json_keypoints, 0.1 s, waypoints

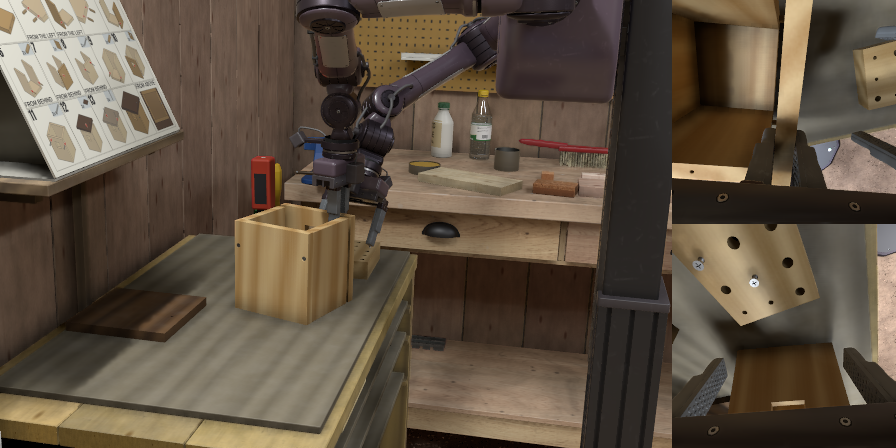R 429 -130 107, 15 48 -86, -96 29 0, 110. L 416 -20 164, 1 0 -100, -29 -96 0, 15. Base. Camera 19 1569 595, 24 -94 -26, -97 -25 2
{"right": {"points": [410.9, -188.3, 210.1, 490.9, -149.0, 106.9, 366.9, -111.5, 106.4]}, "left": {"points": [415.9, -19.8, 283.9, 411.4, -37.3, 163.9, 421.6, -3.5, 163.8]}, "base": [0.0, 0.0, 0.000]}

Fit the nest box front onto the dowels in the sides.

{"right": {"points": [411.8, -188.7, 209.5, 491.4, -149.2, 106.1, 367.4, -111.8, 106.0]}, "left": {"points": [416.4, -19.4, 283.9, 406.9, -51.7, 164.2, 425.8, 10.8, 163.7]}, "base": [-0.1, 0.8, 0.000]}
